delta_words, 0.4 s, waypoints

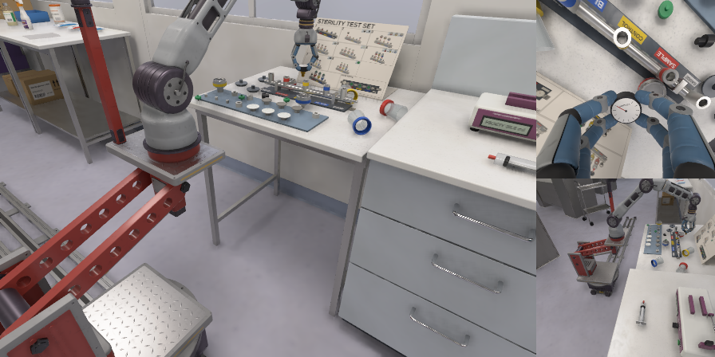R 152 348 1396, 0 100 0, -100 0 -1, 24, tips 19 -19 146, 18 21 146, -18 20 146, -18 -19 146. Base. Camera 1316, 0 55 83, 100 0 0

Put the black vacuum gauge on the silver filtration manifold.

R left 105 up 33 away 6 ccw 30 close 14t499513495i500482493m500482493r500518493 B500500500
